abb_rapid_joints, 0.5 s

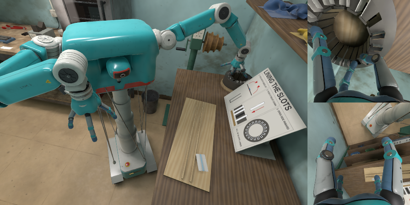R joints 84 43 -53 107 97 -107 -8, 401 -124 1185, 0 0 -100, 0 100 0, 126, tips 0 -73 123, 72 0 123, 0 72 123, -72 0 123. L joints 24 116 -96 73 -43 40 -115, 58 832 998, -16 19 -97, 47 -85 -25, 13, tips 0 13 123, 93 0 111, 0 -14 124, -96 0 108. Torso joints 558. Base. Camera 767 -35 1605, -66 24 -71, 31 95 3
T_ROB_R: MoveAbsJ [83.6,42.9,-53.4,106.7,97.2,-107.1,-8.4], vmax, fine, tool0;
T_ROB_R: g_MoveTo 126.1;
T_ROB_R: Set_thumb [0.0,-72.6,123.2];
T_ROB_R: Set_index [72.4,0.0,123.3];
T_ROB_R: Set_middle [0.0,72.4,123.3];
T_ROB_R: Set_ring [-72.4,0.0,123.3];
T_ROB_L: MoveAbsJ [23.6,116.0,-95.9,73.0,-43.4,40.5,-114.6], vmax, fine, tool0;
T_ROB_L: g_MoveTo 13.3;
T_ROB_L: Set_thumb [0.0,13.1,123.5];
T_ROB_L: Set_index [93.2,0.0,111.2];
T_ROB_L: Set_middle [0.0,-13.5,123.5];
T_ROB_L: Set_ring [-96.5,0.0,108.3];
Set_torso [557.7];
Set_base [0.0,0.0,0.0];

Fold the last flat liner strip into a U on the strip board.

T_ROB_R: Set_thumb [0.0,-72.5,123.2];
T_ROB_R: Set_index [72.3,0.0,123.3];
T_ROB_R: Set_middle [0.0,72.3,123.3];
T_ROB_R: Set_ring [-72.3,0.0,123.3];
T_ROB_L: MoveAbsJ [24.8,117.7,-93.3,67.8,-42.6,51.1,-118.6], vmax, fine, tool0;
T_ROB_L: g_MoveTo 14.5;
T_ROB_L: Set_thumb [0.0,14.0,123.9];
T_ROB_L: Set_index [96.9,0.0,107.6];
T_ROB_L: Set_middle [0.0,-13.7,123.5];
T_ROB_L: Set_ring [-96.7,0.0,108.1];
Set_base [0.0,0.1,0.0];
